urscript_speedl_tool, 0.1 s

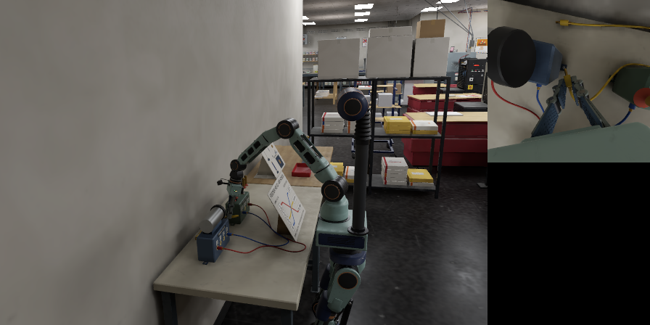R -114 825 1895, -22 97 -5, -20 0 98, 15. Base. Camera 1819, -1 27 96, 100 4 0

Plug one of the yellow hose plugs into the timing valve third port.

speedl(in_tool([-0.140, -0.127, 0.013, -0.18, -0.07, 0.72]), a=5)
rq_move(255)
set_base([0.000, 0.000, 0.00])
